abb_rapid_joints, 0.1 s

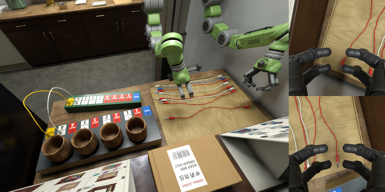R joints 5 16 61 47 77 -143 71, 632 -164 1043, 24 32 -92, 96 -21 18, 26, tips 18 -23 131, 18 19 131, -18 19 131, -18 -19 131. L joints 4 25 47 53 66 -134 68, 677 170 1043, 33 -25 -91, -92 -29 -25, 25, tips 18 23 131, 18 -18 131, -18 -19 131, -18 18 131. Torso joints 709. Base. Camera 1037 -430 1544, -66 10 -75, 19 98 -4
T_ROB_R: MoveAbsJ [5.3,16.4,61.0,47.1,77.3,-143.1,71.2], vmax, fine, tool0;
T_ROB_R: g_MoveTo 25.7;
T_ROB_R: Set_thumb [18.4,-23.1,130.8];
T_ROB_R: Set_index [18.4,18.5,130.6];
T_ROB_R: Set_middle [-18.4,18.5,130.7];
T_ROB_R: Set_ring [-18.4,-19.0,130.8];
T_ROB_L: MoveAbsJ [4.0,25.2,47.4,52.7,66.4,-134.3,68.1], vmax, fine, tool0;
T_ROB_L: g_MoveTo 24.9;
T_ROB_L: Set_thumb [18.4,23.0,130.9];
T_ROB_L: Set_index [18.4,-17.9,131.0];
T_ROB_L: Set_middle [-18.4,-19.1,130.8];
T_ROB_L: Set_ring [-18.4,18.3,130.9];
Set_torso [709.1];
Set_base [0.0,0.0,0.0];

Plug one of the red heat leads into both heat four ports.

T_ROB_R: MoveAbsJ [4.9,20.9,54.2,45.2,70.4,-144.2,64.8], vmax, fine, tool0;
T_ROB_R: g_MoveTo 20.7;
T_ROB_R: Set_thumb [18.4,-19.2,130.9];
T_ROB_R: Set_index [18.4,17.0,130.5];
T_ROB_R: Set_middle [-18.4,16.9,130.6];
T_ROB_R: Set_ring [-18.4,-17.2,130.8];
T_ROB_L: MoveAbsJ [3.9,29.5,42.4,48.0,62.6,-136.5,60.9], vmax, fine, tool0;
T_ROB_L: g_MoveTo 20.0;
T_ROB_L: Set_thumb [18.4,19.1,130.9];
T_ROB_L: Set_index [18.4,-16.4,131.0];
T_ROB_L: Set_middle [-18.4,-16.9,130.8];
T_ROB_L: Set_ring [-18.4,16.7,130.9];
